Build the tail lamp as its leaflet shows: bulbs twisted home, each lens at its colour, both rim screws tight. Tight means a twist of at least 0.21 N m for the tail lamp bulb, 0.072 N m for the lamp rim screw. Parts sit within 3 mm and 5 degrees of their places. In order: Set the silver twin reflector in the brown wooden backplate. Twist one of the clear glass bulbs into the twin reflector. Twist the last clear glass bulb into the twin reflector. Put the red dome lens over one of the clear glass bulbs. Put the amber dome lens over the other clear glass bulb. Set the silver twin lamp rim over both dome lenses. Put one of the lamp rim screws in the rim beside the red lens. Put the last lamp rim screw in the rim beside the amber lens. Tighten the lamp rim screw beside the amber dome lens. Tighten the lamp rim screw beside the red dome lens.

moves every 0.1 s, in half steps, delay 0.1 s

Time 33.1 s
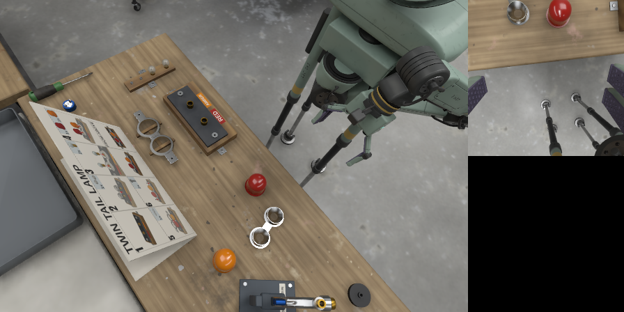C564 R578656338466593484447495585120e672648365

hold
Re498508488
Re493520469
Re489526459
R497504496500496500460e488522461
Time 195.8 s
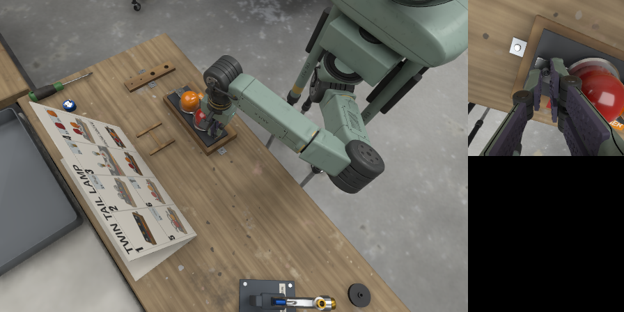C564 R507695364500600500414500550008e583645317

hold
hold
hold
R502500500500550500500
R504500497500600500500e485550484
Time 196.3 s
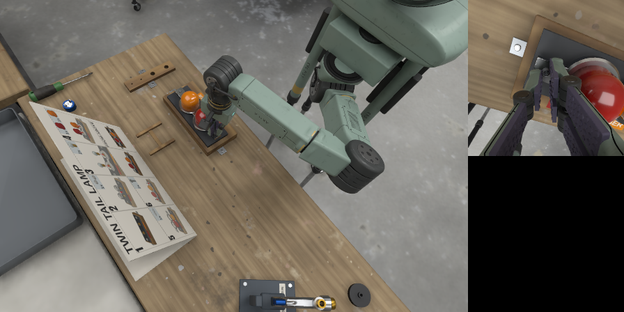C564 R507695364500600500415500553008e583645317

R503500495500622500500
R503500493500620500500e495526493
R501500494500624500500e504506497
R501500494500626500500e504502499
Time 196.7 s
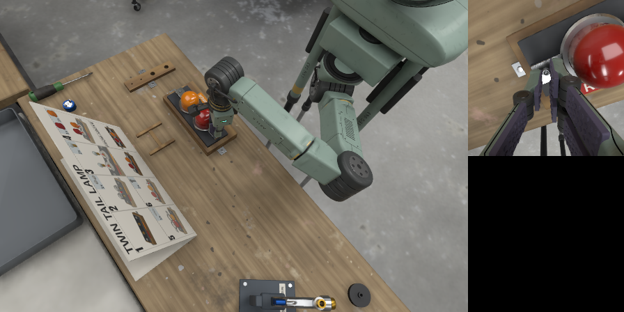C564 R508695363500600500487500599008e581653314

R499500492500624500500e504500499
R497500492500624500500e502494502
R495500495500622500500e500494502
R495500495500622500500e498494502
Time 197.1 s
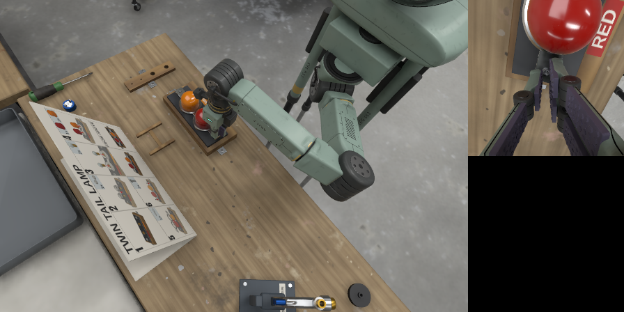C564 R507695362500600501577500564007e582653314

R493500497498624500500e494500501
R493500497498624500500e496494503
R494500499500624500500e494500501
R494500499500624500500e496498501
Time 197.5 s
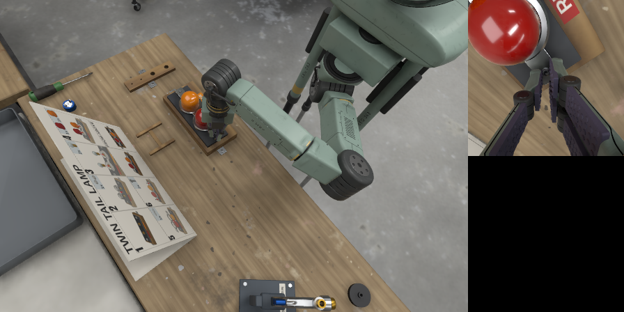C564 R506694361500600500598500480000e581653315

R494504503500624500500e496496501
R495502505500624500500e494498501
R495502507500622500500e492502501
R495502507500620502500e494504501
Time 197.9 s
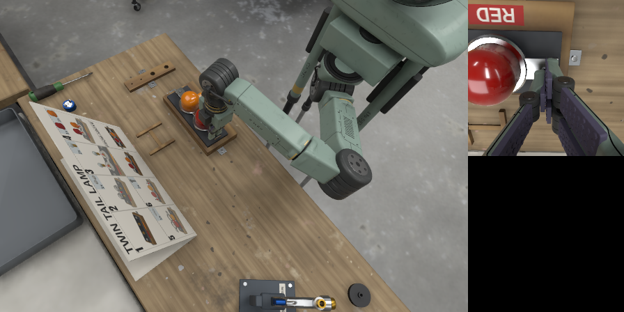C564 R505694362501600500554500416000e580652315

R497502505500576500500
R500502502500530500500
hold
hold
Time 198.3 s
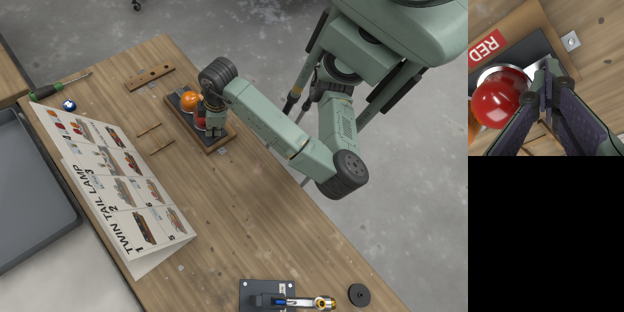C564 R504694363500600500511500401000e578653315

R500498500500500500508
R500496500500492500500
R500498498500454500500
R501504496500414500500
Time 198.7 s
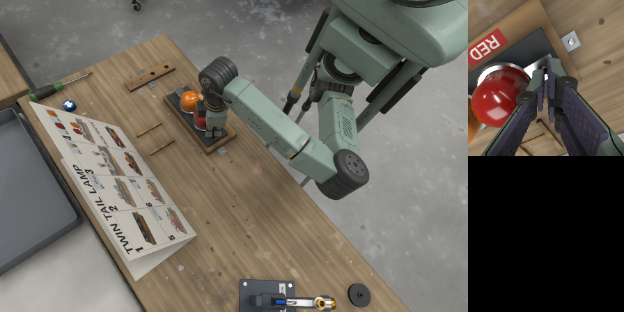C564 R504694363500600500517500401006e579653315

R503504495500394500500
R506500497500390500500
R506498497500388500500e517474507
R506500497500390500500e511490502
